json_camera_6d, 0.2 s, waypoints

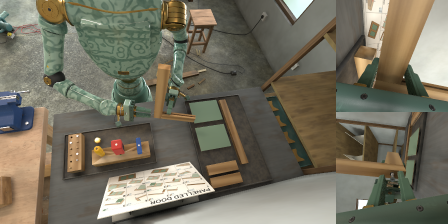R -99 6 892, 99 13 6, -14 70 71, 24. L 2 12 907, -21 88 -42, 10 -41 -91, 49. Base. Camera 961, 11 -42 -90
{"right": {"position": [-0.099, 0.006, 0.892], "rotation": [-0.049, 0.706, -0.706, -0.137, 0.696, 0.705], "gripper": 0.024}, "left": {"position": [0.002, 0.012, 0.907], "rotation": [0.973, 0.232, 0.006, 0.103, -0.409, -0.907], "gripper": 0.049}, "base": [0.000, 0.000, 0.000]}

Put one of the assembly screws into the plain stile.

{"right": {"position": [-0.124, 0.000, 0.886], "rotation": [-0.020, 0.701, -0.713, -0.111, 0.707, 0.698], "gripper": 0.024}, "left": {"position": [0.002, 0.012, 0.906], "rotation": [0.973, 0.233, 0.007, 0.105, -0.411, -0.905], "gripper": 0.040}, "base": [0.000, 0.000, 0.000]}
